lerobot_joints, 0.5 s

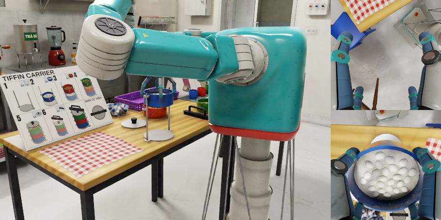R joints 85 35 -69 105 90 -93 56, 396 -62 180, -1 0 -100, 85 52 -1, 114, tips 0 -61 124, 62 0 124, 0 66 123, -64 0 124. L joints 73 75 -34 125 -67 111 -18, 335 287 324, 0 -1 -100, 1 -100 1, 126, tips 0 73 123, 73 0 123, 0 -73 123, -73 0 123. Torso joints 427. Base. Camera -107 1008 469, 39 -88 -29, -91 -41 0
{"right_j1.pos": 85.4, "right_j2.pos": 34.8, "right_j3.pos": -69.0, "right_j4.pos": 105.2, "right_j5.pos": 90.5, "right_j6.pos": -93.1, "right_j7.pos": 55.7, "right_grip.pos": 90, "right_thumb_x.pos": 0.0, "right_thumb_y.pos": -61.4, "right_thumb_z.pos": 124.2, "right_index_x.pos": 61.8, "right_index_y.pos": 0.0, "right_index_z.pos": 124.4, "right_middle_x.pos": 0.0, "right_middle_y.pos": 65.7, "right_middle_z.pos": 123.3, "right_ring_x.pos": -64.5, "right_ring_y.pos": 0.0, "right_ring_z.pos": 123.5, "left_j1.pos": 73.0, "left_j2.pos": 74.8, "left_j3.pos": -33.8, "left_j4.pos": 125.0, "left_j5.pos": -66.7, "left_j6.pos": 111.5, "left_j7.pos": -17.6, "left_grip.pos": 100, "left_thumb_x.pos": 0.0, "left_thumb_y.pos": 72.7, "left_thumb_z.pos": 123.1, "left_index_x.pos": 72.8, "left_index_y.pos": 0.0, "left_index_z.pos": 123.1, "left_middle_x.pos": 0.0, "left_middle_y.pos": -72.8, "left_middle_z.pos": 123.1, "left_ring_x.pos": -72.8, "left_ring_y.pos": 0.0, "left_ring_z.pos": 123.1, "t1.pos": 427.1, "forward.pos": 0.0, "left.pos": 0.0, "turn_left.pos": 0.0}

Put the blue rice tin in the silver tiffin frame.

{"right_j1.pos": 81.7, "right_j2.pos": 33.5, "right_j3.pos": -71.9, "right_j4.pos": 104.9, "right_j5.pos": 85.8, "right_j6.pos": -90.3, "right_j7.pos": 55.5, "right_grip.pos": 78, "right_thumb_x.pos": 0.0, "right_thumb_y.pos": -18.3, "right_thumb_z.pos": 119.3, "right_index_x.pos": -3.3, "right_index_y.pos": 5.5, "right_index_z.pos": 106.4, "right_middle_x.pos": -3.0, "right_middle_y.pos": -7.2, "right_middle_z.pos": 103.3, "right_ring_x.pos": 6.5, "right_ring_y.pos": 6.0, "right_ring_z.pos": 103.6, "left_j1.pos": 72.9, "left_j2.pos": 74.8, "left_j3.pos": -33.8, "left_j4.pos": 125.0, "left_j5.pos": -66.7, "left_j6.pos": 111.5, "left_j7.pos": -17.6, "left_grip.pos": 100, "left_thumb_x.pos": 0.0, "left_thumb_y.pos": 72.7, "left_thumb_z.pos": 123.1, "left_index_x.pos": 72.8, "left_index_y.pos": 0.0, "left_index_z.pos": 123.1, "left_middle_x.pos": 0.0, "left_middle_y.pos": -72.8, "left_middle_z.pos": 123.1, "left_ring_x.pos": -72.8, "left_ring_y.pos": 0.0, "left_ring_z.pos": 123.1, "t1.pos": 427.2, "forward.pos": 0.2, "left.pos": 0.0, "turn_left.pos": 0.0}
